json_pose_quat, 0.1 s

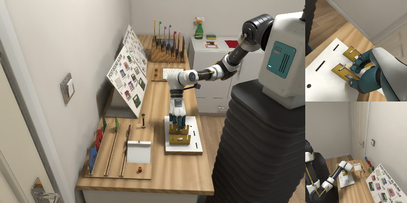R 308 -231 84, 2 2 -100, 34 94 2, 17, tips 15 30 124, 24 62 125, 7 63 125, -10 41 61, -22 40 54. Base. Camera 748 494 810, -31 -76 -57, -92 38 0
{"arm": {"position": [0.308, -0.231, 0.084], "rotation": [0.008, 0.172, 0.985, 0.009], "gripper": 0.017, "thumb": [0.015, 0.030, 0.124], "index": [0.024, 0.062, 0.125], "middle": [0.007, 0.063, 0.125], "ring": [-0.010, 0.041, 0.061], "little": [-0.022, 0.040, 0.054]}, "base": [0.000, 0.000, 0.000]}

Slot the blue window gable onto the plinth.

{"arm": {"position": [0.310, -0.233, 0.105], "rotation": [0.008, 0.179, 0.984, 0.010], "ring": [-0.010, 0.041, 0.064], "little": [-0.021, 0.040, 0.058]}}
